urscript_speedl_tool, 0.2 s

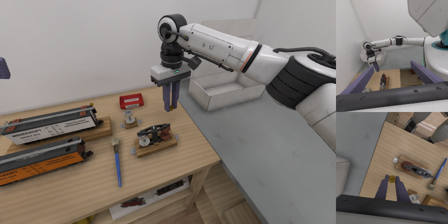R 11 322 393, -1 100 -1, -82 -1 -58, 23. L -174 67 87, 83 32 46, 46 7 -88, 128. Base. Camera 452, 0 67 75, 100 0 0

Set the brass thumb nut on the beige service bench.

speedl(in_tool([-0.032, -0.098, 0.089, 0.00, 0.02, 0.62]), a=5) # right
rq_move(255) # right
speedl(in_tool([0.000, 0.000, 0.000, 0.00, 0.00, 0.00]), a=5) # left
rq_move(0) # left
set_base([0.000, 0.000, 0.00])
